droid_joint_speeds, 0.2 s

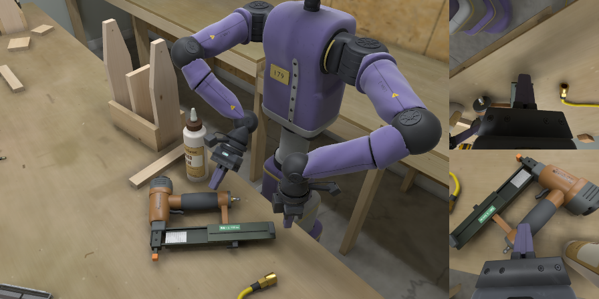R joints 91 7 -132 113 21 -74 127, 357 18 83, 73 13 -67, 17 -99 0, 0. L joints 94 59 -124 114 -103 60 19, 296 212 61, 0 0 -100, 63 78 0, 0. Torso joints 503. Camera 760 502 745, -51 -56 -65, -74 67 0

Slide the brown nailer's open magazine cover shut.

[-0.37, 0.10, 0.06, -0.23, -0.29, 0.01, -0.14, 1.00, -0.08, -0.15, 0.02, -0.13, 0.01, -0.06, 0.03, 1.00, -0.002]
